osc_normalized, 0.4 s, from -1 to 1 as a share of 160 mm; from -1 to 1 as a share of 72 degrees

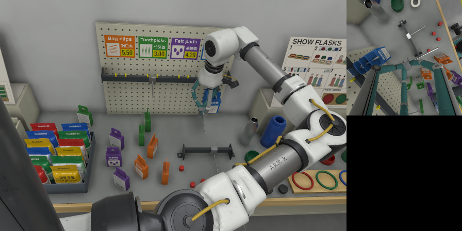R 511 -430 245, 13 -2 -99, -35 93 -7, 10, tips 0 -5 199, 20 12 199, -4 2 199. Base. Camera -147 -108 925, 66 -21 -72, -22 -97 9

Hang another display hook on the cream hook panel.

[0.551, 0.147, 0.214, 0.003, 0.012, 0.000, 1.00, 0.000, 0.000, 0.000, 0.000, 0.000, 0.000, 0.000, 0.000, 0.000, 0.000, 0.000, 0.000]
